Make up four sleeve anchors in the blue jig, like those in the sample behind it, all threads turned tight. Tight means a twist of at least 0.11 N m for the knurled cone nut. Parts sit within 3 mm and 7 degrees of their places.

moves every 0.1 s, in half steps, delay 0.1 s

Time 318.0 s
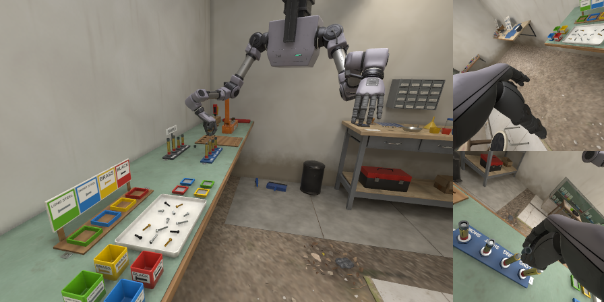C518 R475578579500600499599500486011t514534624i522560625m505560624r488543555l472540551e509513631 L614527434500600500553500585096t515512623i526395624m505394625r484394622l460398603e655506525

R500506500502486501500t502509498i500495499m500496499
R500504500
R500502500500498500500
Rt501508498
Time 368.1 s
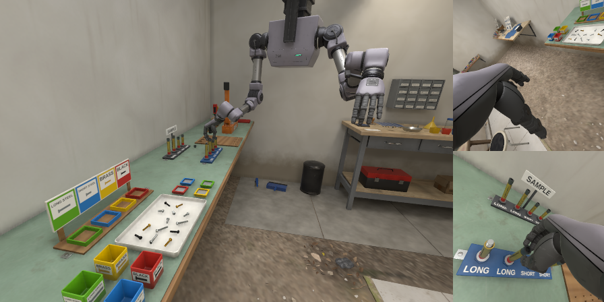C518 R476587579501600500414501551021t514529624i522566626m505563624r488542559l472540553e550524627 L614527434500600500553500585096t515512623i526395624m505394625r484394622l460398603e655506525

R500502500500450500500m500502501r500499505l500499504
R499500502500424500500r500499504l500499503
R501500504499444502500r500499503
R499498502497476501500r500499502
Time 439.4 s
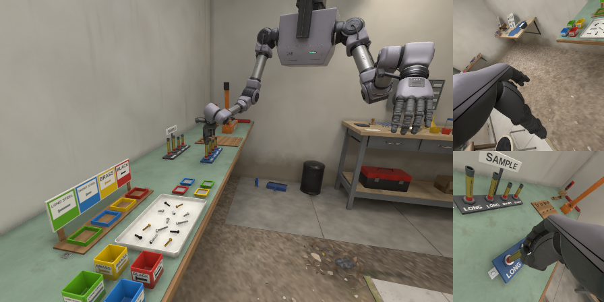C518 R472587560500600500477500597016t515532624i522566626m505561624r488543556l472540551e537520588 L624527402500600500553500585096t515512623i526395624m505394625r484394622l460398603e664506493

R500494500t500488500i501510500m500512501r500498507l500499505
R500488500t500489500i501510500m500511500r500500505l500499504
R500478500i501506500m500507500r500500504l500499504
R500464500i500502500m500504500
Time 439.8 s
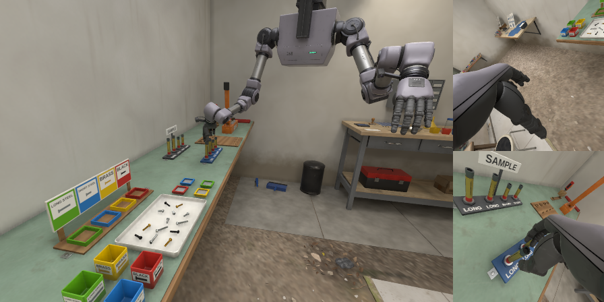C518 R472585560500600500477500597043t514518624i523578626m505575625r489540563l473539557e537520589 L624527402500600500553500585096t515512623i526395624m505394625r484394622l460398603e664506493

R500452500
R500458500
R499472502
R499486502
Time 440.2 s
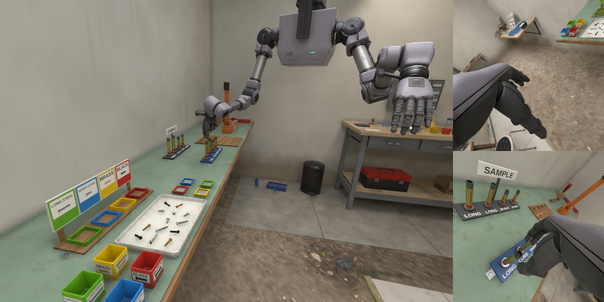C518 R472576560500600500477500597050t514515624i523580626m505579625r489540566l473538559e537520591 L624527402500600500553500585096t515512623i526395624m505394625r484394622l460398603e664506493

hold
hold
hold
hold
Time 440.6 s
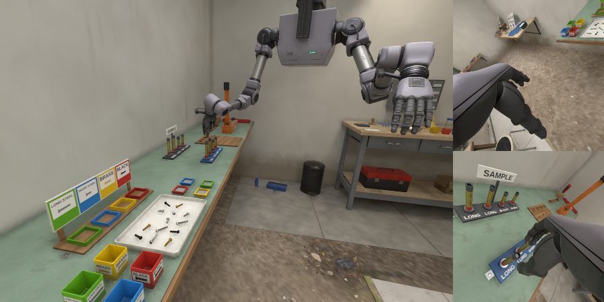C518 R472575560500600500477500597050t514515624i523580626m505579625r489540566l473538559e537520591 L624527402500600500553500585096t515512623i526395624m505394625r484394622l460398603e664506493

hold
hold
hold
hold
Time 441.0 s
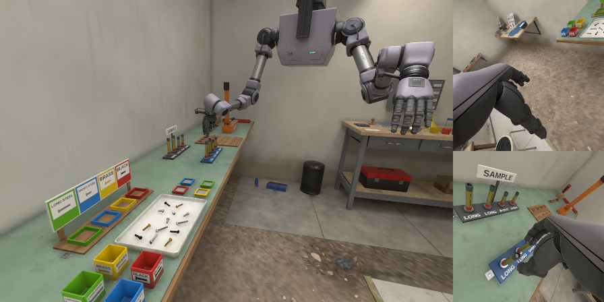C518 R472575560500600500477500597050t514515624i523580626m505579625r489540566l473538559e537520591 L624527402500600500553500585096t515512623i526395624m505394625r484394622l460398603e664506493

hold
hold
hold
hold
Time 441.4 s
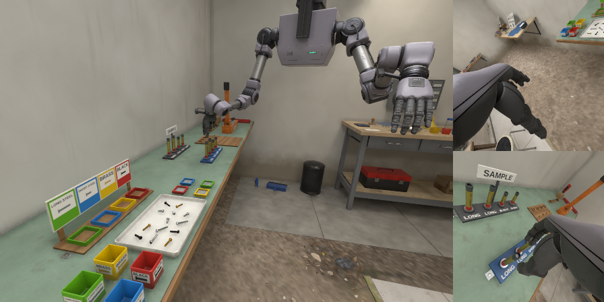C518 R472575560500600500477500597050t514515624i523580626m505579625r489540566l473538559e537520591 L624527402500600500553500585096t515512623i526395624m505394625r484394622l460398603e664506493

done
